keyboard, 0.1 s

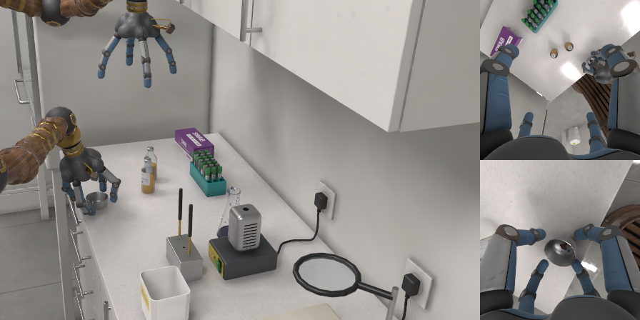R -377 873 1509, 26 94 20, -96 23 18, 82, tips 0 -51 179, 51 0 179, 0 51 179, -52 0 179. L -277 523 1683, 0 100 0, 40 0 -92, 195, tips 0 110 179, 110 0 179, 0 -110 179, -110 0 179. Camera 904, 3 43 90, 100 -6 0

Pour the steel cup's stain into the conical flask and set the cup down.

R> a2 r8 s1
